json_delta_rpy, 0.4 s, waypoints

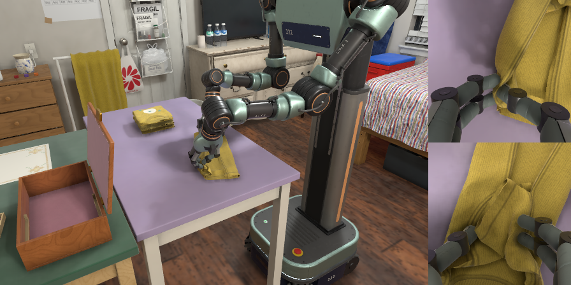R 431 -130 28, 25 39 -89, 97 -5 24, 46, tips 0 -34 145, 12 29 147, -12 29 146. L 569 53 51, 0 -46 -89, -99 13 -6, 0, tips 0 4 141, 12 -7 145, -12 -7 144. Base. Camera 934 822 563, -42 -78 -46, -87 48 -3

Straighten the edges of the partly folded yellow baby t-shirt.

{"right": {"position": {"x": 6.2, "y": -1.2, "z": 0.0}, "rotation": {"roll": 0.2, "pitch": 2.3, "yaw": -0.5}, "grip": 0.47, "thumb": {"thumb_x": 0.0, "thumb_y": -7.6, "thumb_z": 0.0}, "index": {"index_x": 0.0, "index_y": 6.0, "index_z": 0.0}, "middle": {"middle_x": 0.0, "middle_y": 6.0, "middle_z": 0.0}}, "left": {"position": {"x": 10.7, "y": -1.4, "z": 2.0}, "rotation": {"roll": -1.5, "pitch": -2.5, "yaw": -1.5}, "thumb": {"thumb_x": 0.0, "thumb_y": -15.6, "thumb_z": -8.5}, "index": {"index_x": 0.0, "index_y": 14.7, "index_z": -7.3}, "middle": {"middle_x": 0.0, "middle_y": 14.7, "middle_z": -7.3}}, "base": {"forward": 0.0, "left": 0.1, "turn_left": 0.0}}
